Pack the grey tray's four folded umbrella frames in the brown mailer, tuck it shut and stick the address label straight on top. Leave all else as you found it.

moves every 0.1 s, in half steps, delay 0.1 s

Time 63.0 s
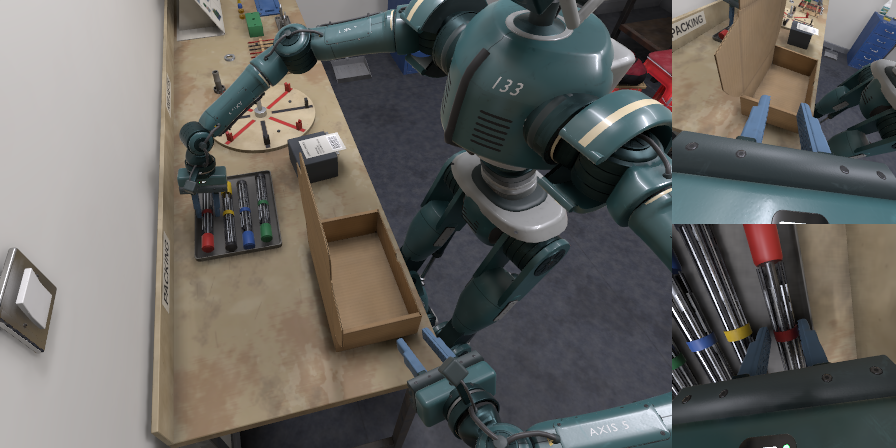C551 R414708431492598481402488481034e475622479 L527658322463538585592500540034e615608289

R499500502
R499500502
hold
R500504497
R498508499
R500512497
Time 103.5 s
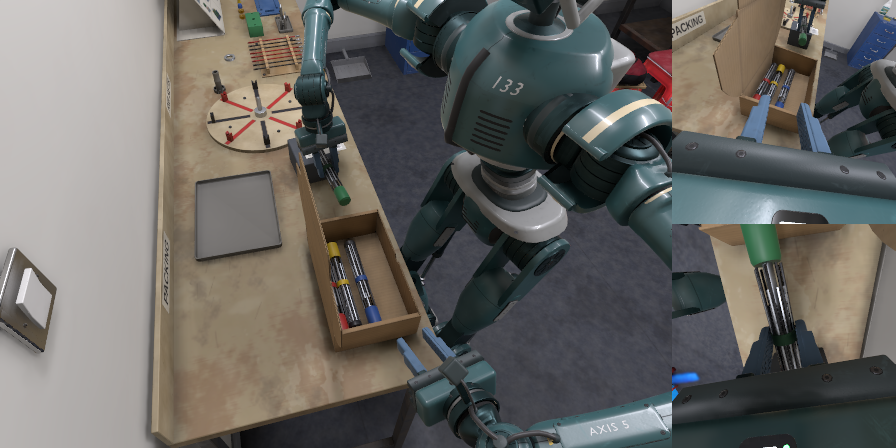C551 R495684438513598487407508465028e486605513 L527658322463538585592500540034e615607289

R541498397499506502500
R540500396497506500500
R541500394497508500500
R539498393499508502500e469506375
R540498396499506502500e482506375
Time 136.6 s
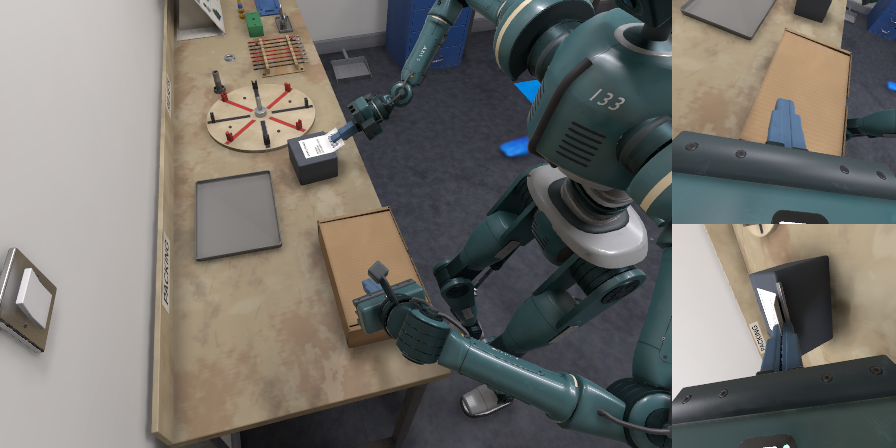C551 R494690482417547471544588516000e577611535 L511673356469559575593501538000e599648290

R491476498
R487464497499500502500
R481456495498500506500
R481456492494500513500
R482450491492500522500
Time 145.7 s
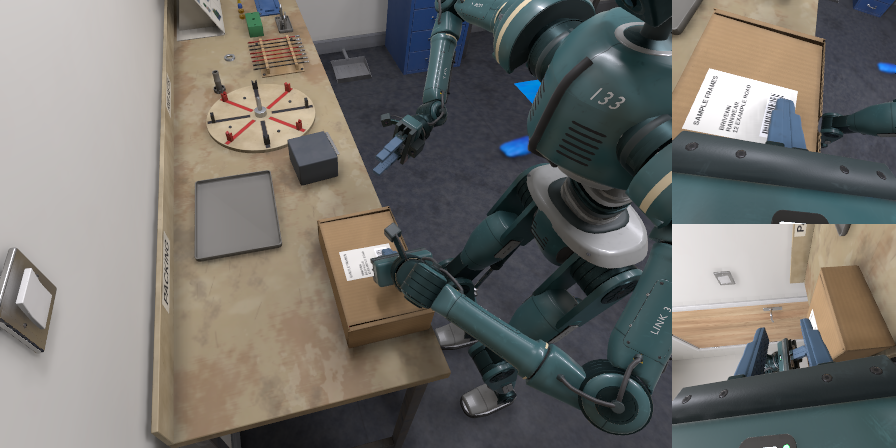C551 R521668432435509425492598518040e573621532 L523688384481564574597500525000e595656299

L500448474500498500509
L503442454502496501514
L506444438504496501500
L508448427504494501513
L508450422504494501500
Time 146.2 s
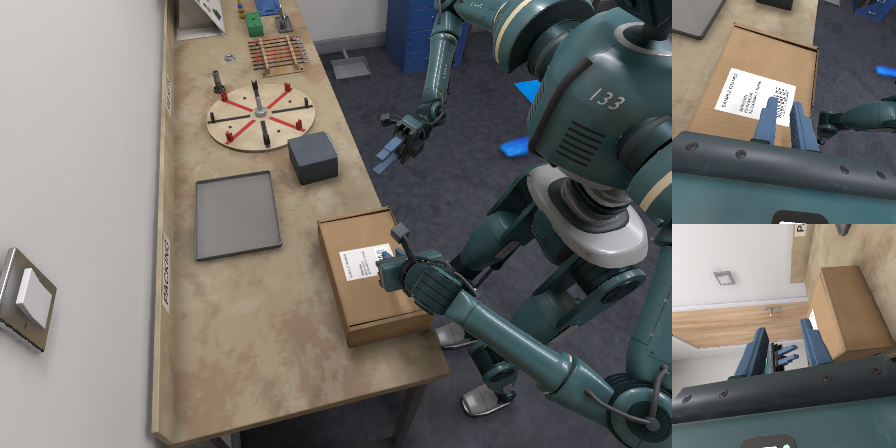C551 R521668432435509425492598518040e573621532 L525673369477562575596500529026e600649290

L507450424504494501509
L506450425504494501500
R500500500 L506452428504494501505
L506462441
L505472455502496501500
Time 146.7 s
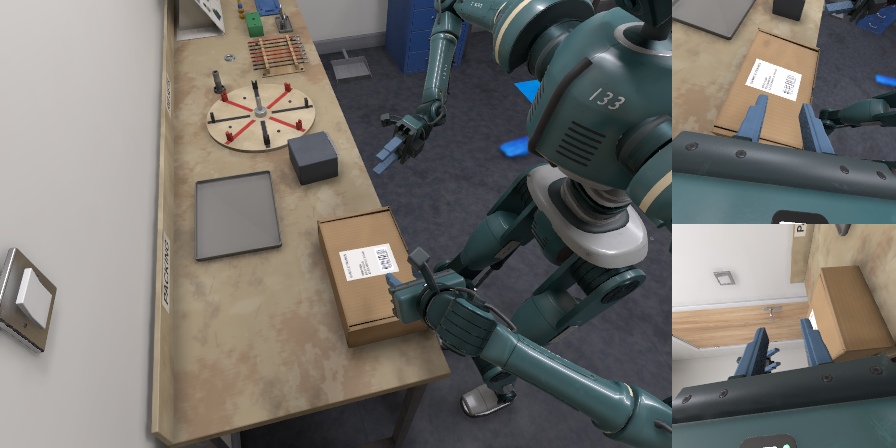C551 R521668432435509425492598518040e573621532 L527661351473559576594500534040e610640281

L502484476
hold
hold
hold
L500500500
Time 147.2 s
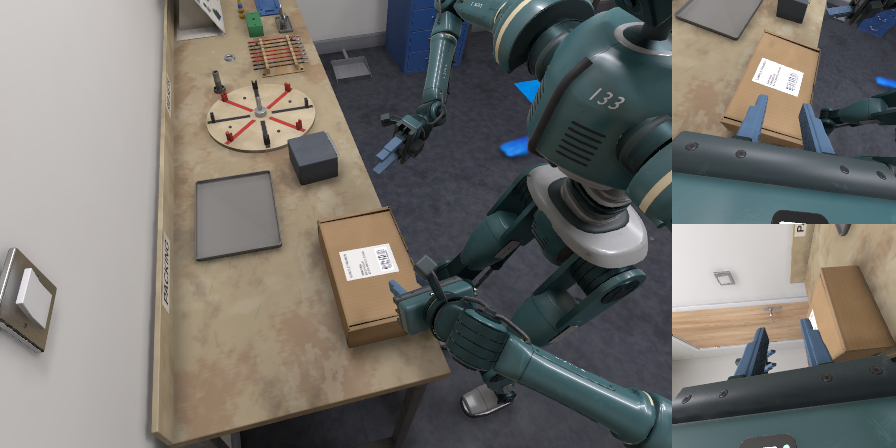C551 R521668432435509425492598518040e573621532 L527660349472559576594500535040e612638280

hold
hold
hold
hold
hold
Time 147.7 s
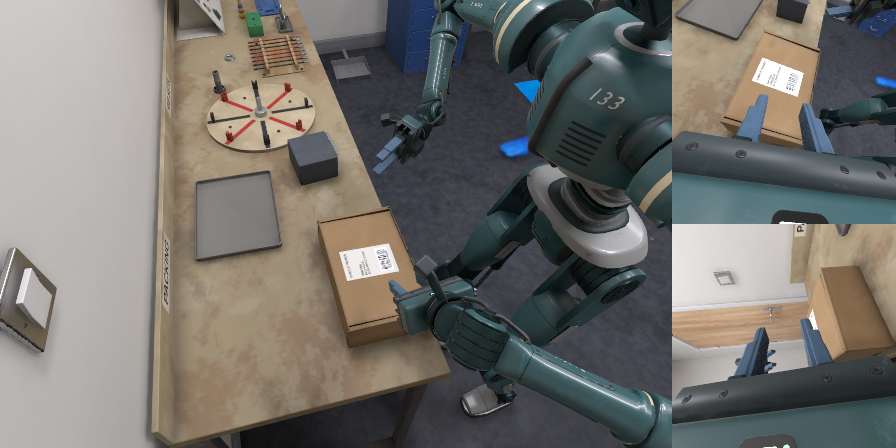C551 R521668432435509425492598518040e573621532 L527660349472559576594500535040e612638280

done
